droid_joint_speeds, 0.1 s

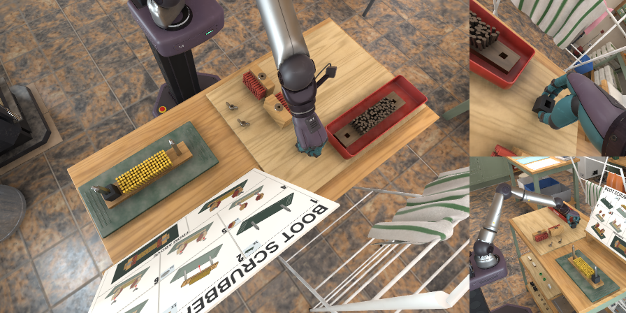R joints -30 46 -37 79 43 28 -22, 703 76 44, 0 0 -100, 100 -1 0, 27, tips 15 24 124, 24 66 126, 6 66 125, -10 41 57, -22 41 51. Torso joints 607. Base. Camera 783 -242 660, -26 19 -95, 57 82 1

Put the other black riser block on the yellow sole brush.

[0.06, -0.38, -0.01, 0.33, -0.07, 0.02, -0.21, 0.88, 0.000, 0.000, 0.000, 0.000, 0.000, 0.000, 0.000, 0.000, 0.000, 0.000, 0.000, 0.000, 0.000, 0.000, 0.000, 0.000, 0.000, 0.000, 0.00]
